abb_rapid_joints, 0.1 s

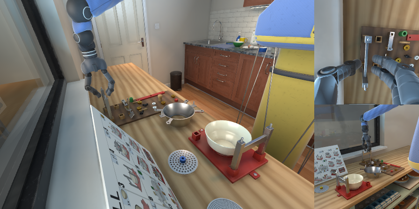R joints 97 38 -124 65 -68 19 -56, 905 -479 154, -7 1 -100, -99 10 7, 24, tips 0 -24 176, 15 23 178, -15 23 178. Torso joints 919. Base. Camera 1030 261 455, -44 -75 -49, -84 54 -6
MoveAbsJ [96.8,38.3,-124.1,65.2,-67.7,18.9,-56.1], vmax, fine, tool0;
g_MoveTo 24.5;
Set_thumb [0.0,-24.2,176.3];
Set_index [15.2,22.9,177.8];
Set_middle [-15.2,22.7,177.9];
Set_torso [918.9];
Set_base [0.0,0.0,0.0];

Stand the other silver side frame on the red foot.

MoveAbsJ [95.0,38.0,-123.9,64.3,-66.4,18.3,-56.1], vmax, fine, tool0;
g_MoveTo 19.0;
Set_thumb [0.0,-20.2,176.3];
Set_index [15.2,18.9,177.8];
Set_middle [-15.2,18.7,177.9];
